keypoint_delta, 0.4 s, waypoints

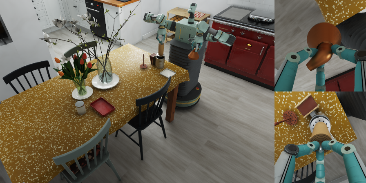R 225 909 1853, 1 100 0, 94 -1 -35, 6, tips 0 -10 144, 10 6 144, -10 6 144. L 550 921 1696, 0 100 1, -69 0 72, 22, tips 0 34 145, 11 -5 146, -9 -5 146. Base. Camera 1205, -2 65 76, 100 2 0

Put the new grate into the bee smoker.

R499551500504499498495499501t500516491i479488485m521489485 L500500500510499490489499511t500469485i473525473m522517482 B500500500
